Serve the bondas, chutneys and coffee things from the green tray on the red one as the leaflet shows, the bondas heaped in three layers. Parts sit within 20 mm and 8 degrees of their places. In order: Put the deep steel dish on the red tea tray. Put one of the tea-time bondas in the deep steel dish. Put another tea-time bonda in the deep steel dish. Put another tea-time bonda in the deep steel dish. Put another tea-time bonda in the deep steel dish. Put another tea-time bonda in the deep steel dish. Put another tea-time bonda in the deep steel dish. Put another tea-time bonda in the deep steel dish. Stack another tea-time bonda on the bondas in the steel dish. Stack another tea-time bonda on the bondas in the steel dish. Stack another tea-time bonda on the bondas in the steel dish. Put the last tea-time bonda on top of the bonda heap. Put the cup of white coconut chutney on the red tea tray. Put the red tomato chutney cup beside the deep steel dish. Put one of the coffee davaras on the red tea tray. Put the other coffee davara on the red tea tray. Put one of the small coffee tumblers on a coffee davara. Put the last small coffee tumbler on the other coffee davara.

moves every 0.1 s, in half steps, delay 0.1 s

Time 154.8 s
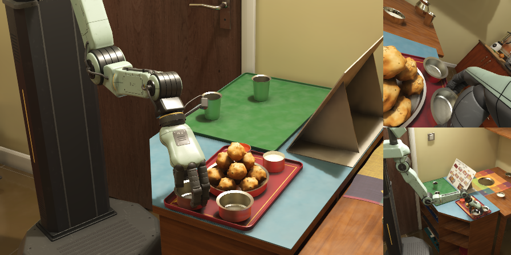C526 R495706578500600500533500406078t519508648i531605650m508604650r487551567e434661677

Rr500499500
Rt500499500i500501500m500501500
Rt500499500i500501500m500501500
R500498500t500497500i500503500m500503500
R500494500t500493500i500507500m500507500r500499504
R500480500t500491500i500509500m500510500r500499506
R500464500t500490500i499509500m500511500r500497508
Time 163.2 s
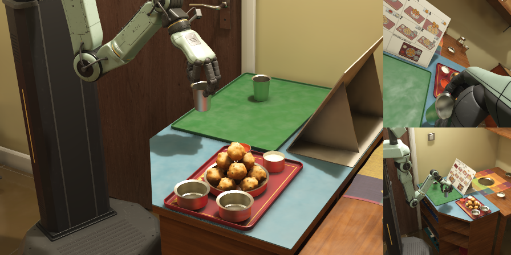C526 R502675660500600501561501421048t520521649i531588650m508588650r487551567e420671710

R487500396
R492500395
R498500393
R505500393t501509499
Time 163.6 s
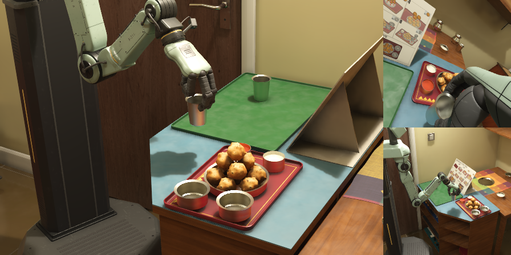C526 R499675637500600501561501421048t520521649i531588650m508588650r487551567e427669700

R511500394
R518500395
R523500398
R529500399
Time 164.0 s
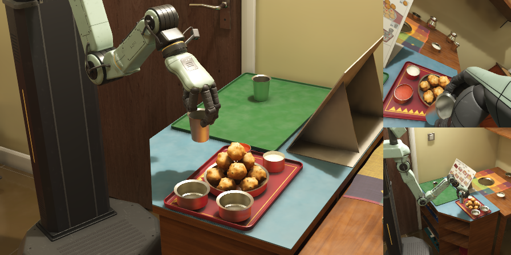C526 R502675613499600501561501420048t520521649i531588650m508588650r487551567e435664686

R533500400
R538500400
R540500401
R541500402
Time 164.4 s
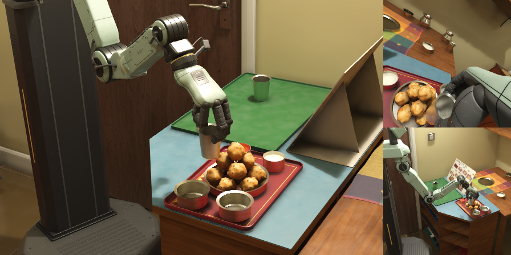C526 R509675590499600501561502421048t520521649i531588650m508588650r487551567e443655670

R539504405
R538520416
R534538427
R525554447
